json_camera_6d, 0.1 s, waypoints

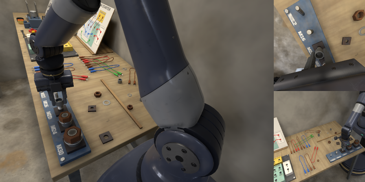R -297 39 569, -15 79 60, 88 -17 45, 28. Base. Camera 483, 15 -79 -59
{"arm": {"position": [-0.297, 0.039, 0.569], "rotation": [-0.456, -0.591, 0.665, 0.877, -0.170, 0.449], "gripper": 0.028}, "base": [0.000, 0.000, 0.000]}

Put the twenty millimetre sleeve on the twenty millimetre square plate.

{"arm": {"position": [-0.297, 0.045, 0.573], "rotation": [-0.454, -0.593, 0.665, 0.878, -0.167, 0.450], "gripper": 0.001}, "base": [-0.001, 0.001, -0.001]}
